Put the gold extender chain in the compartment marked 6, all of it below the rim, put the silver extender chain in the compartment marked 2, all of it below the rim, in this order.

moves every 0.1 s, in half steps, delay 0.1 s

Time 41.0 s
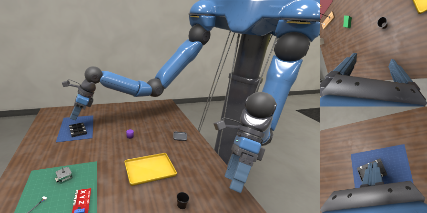C525 R405614450455588487472500596002e499585495 L558602353471587459523548585094e611604423

R498522487
R499520496
R502518499
R500518500
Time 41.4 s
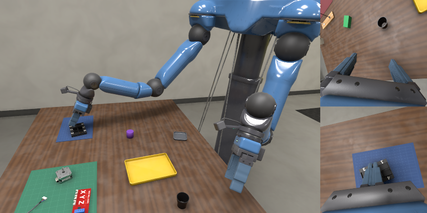C525 R405619446455588487472500596002e499585494 L557602353471587460523547585094e611604423

R500516500
hold
R500502500
R500500500
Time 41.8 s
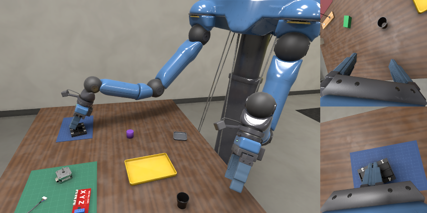C525 R405623446455588487472500596002e500585494 L557602353471587459523547585094e611604423

hold
R500500500500500500513
hold
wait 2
R501498502
